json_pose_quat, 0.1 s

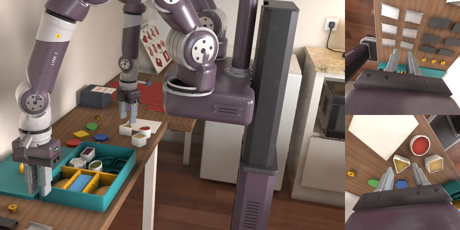R 353 -242 72, 0 0 -100, -81 58 0, 51. L 360 424 147, -1 0 -100, 100 -1 -1, 24. Base. Camera -76 1163 669, 16 -92 -37, -98 -20 6
{"right": {"position": [0.353, -0.242, 0.072], "rotation": [0.002, 0.458, -0.889, 0.001], "gripper": 0.051}, "left": {"position": [0.360, 0.424, 0.147], "rotation": [0.004, -0.711, -0.703, 0.002], "gripper": 0.024}, "base": [0.000, 0.000, 0.000]}

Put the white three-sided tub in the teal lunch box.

{"right": {"position": [0.353, -0.243, 0.061], "gripper": 0.058}}
